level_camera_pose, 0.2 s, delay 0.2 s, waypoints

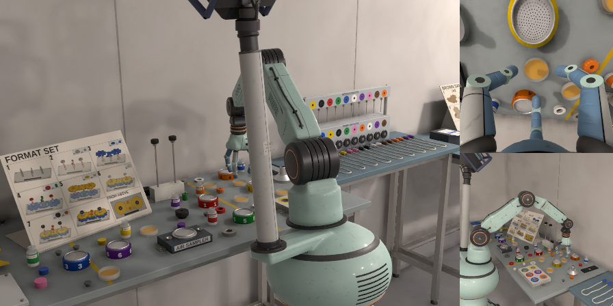R 21 633 1975, -1 100 0, -97 0 -25, 69, tips 0 -43 147, 37 22 147, -37 21 147. Base. Camera 1539, -1 27 96, 100 2 0
R505658744499600500403500475069t500500500i500500500m500500500 B500500500

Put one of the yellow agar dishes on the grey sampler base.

R505667744499600500403500475054t500509500i493496500m507496500
